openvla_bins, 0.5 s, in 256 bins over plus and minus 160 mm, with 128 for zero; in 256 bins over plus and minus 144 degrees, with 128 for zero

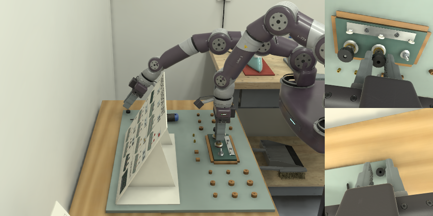R -153 -19 1676, -59 73 35, -1 -44 90, 27. L 208 97 1402, -2 90 44, -1 44 -90, 25. Base. Camera 781, 0 -90 -44

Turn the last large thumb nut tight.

128 128 128 128 128 128 72 128 128 128 128 138 133 107 128 128 128
